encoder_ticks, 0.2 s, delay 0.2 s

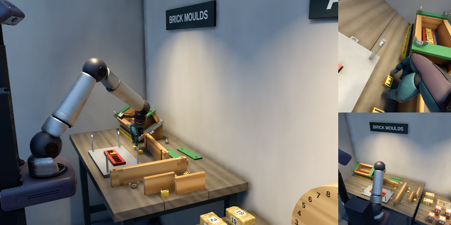R joints -13 40 11 87 39 43 -90, 532 293 44, 0 0 -100, 12 99 0, 27, tips 15 18 124, 15 76 125, 7 43 74, -10 40 66, -21 39 59. Torso joints 614. Base. Camera -68 -1269 575, 45 87 -22, 89 -46 -2
1899,2502,2172,3036,2497,2532,1029,27,15,18,124,15,76,125,7,43,74,-10,40,66,-21,39,59,614,0,0,2048

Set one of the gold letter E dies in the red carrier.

1897,2522,2171,3042,2514,2512,1002,16,15,27,124,15,67,125,7,43,74,-10,40,65,-21,39,59,614,0,0,2048
